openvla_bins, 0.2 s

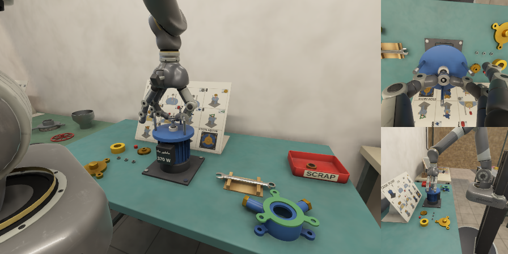R -60 -27 600, 0 93 38, -93 -14 35, 22, tips 0 -26 157, 30 95 176, 0 20 160, -30 95 176. Camera 371, -2 -93 -36

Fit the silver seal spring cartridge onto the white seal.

128 137 131 128 128 128 13 128 128 128 128 128 128 128 128 128 128 128 128
